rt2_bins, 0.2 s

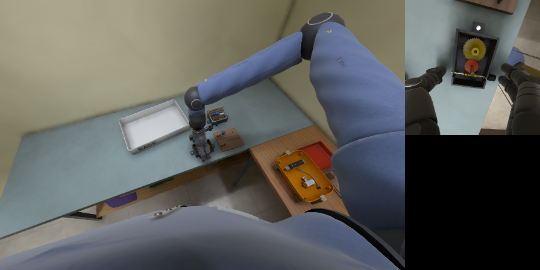R 529 38 855, -5 -2 -100, -86 -51 5, 119, tips 0 -70 178, 15 71 179, -15 72 178. Base. Head 3 57. Camera 128 0 1615, 55 3 -84, 5 -100 0

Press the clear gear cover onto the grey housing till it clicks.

0 129 128 128 128 128 128 44 128 130 128 128 128 128 128 128 128 128 128 128 128 128
